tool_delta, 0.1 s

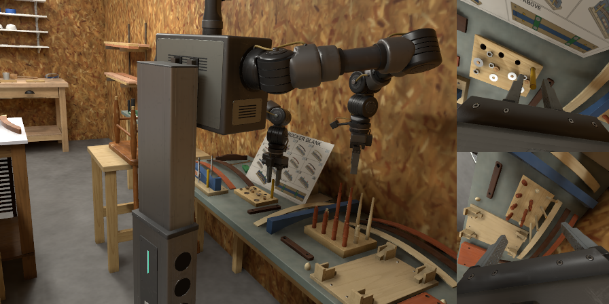R 453 385 1282, 0 100 0, 30 0 95, 110. L 225 571 1603, 0 100 -1, 69 0 -72, 36. Base. Camera 667, 1 27 96, 100 -5 0

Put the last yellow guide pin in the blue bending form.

R500500500 L500500503500500500500 B500500500
